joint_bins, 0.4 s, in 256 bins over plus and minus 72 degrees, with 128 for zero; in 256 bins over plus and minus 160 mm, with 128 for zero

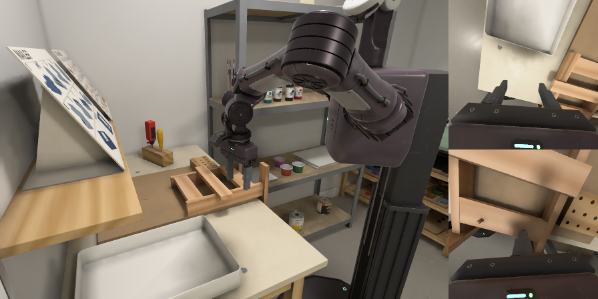R joints 105 31 -120 95 -69 10 93, 497 -162 107, -1 -3 -100, 87 -50 0, 0. L joints 131 46 -125 123 -72 20 32, 407 197 218, 0 -1 -100, 77 -64 0, 66. Torso joints 739. Base. Camera 294 861 574, 21 -91 -36, -97 -22 -1

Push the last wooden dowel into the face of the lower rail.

126 126 125 126 131 127 128 0 128 128 128 127 128 128 128 154 127 128 128 128
